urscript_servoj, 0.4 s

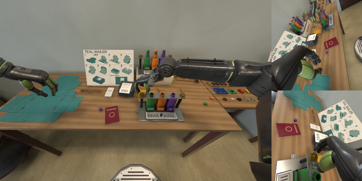R joints 106 35 -105 102 93 -45 14, 495 -36 148, 0 0 -100, 58 82 0, 36, tips 15 21 125, 23 72 125, 7 72 125, -10 40 66, -21 39 59. L joints 97 84 -75 95 121 -86 -46, 399 399 237, 0 -1 -100, -47 88 -1, 14, tips 15 -32 124, 23 -61 126, 7 -61 125, -10 -40 66, -21 -39 59. Torso joints 356. Base. Head 0 43. Camera 105 2 530, 73 0 -68, 0 -100 0
servoj([1.8436, 0.6119, -1.8304, 1.7829, 1.6187, -0.7938, 0.2445]) # right
rq_move(160) # right
set_thumb([0.015, 0.021, 0.125]) # right
set_index([0.023, 0.072, 0.125]) # right
set_middle([0.007, 0.072, 0.125]) # right
set_ring([-0.010, 0.040, 0.066]) # right
set_little([-0.021, 0.039, 0.059]) # right
servoj([1.6881, 1.4703, -1.3093, 1.6616, 2.1049, -1.5014, -0.8024]) # left
rq_move(218) # left
set_thumb([0.015, -0.032, 0.124]) # left
set_index([0.023, -0.061, 0.126]) # left
set_middle([0.007, -0.061, 0.125]) # left
set_ring([-0.010, -0.040, 0.066]) # left
set_little([-0.021, -0.039, 0.059]) # left
set_torso([0.356])
set_base([0.000, 0.000, 0.0000])
set_head([0.0000, 0.7488])

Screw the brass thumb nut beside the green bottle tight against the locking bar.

servoj([1.5662, 0.5334, -1.4690, 1.4651, 1.9815, -1.1753, -0.7671]) # right
set_index([0.023, 0.072, 0.126]) # right
servoj([1.6851, 1.4729, -1.3113, 1.6637, 2.1051, -1.4974, -0.8054]) # left
set_index([0.023, -0.062, 0.125]) # left
set_middle([0.006, -0.061, 0.124]) # left
set_torso([0.358])
set_base([0.000, 0.000, 0.0001])
set_head([0.0017, 0.7491])
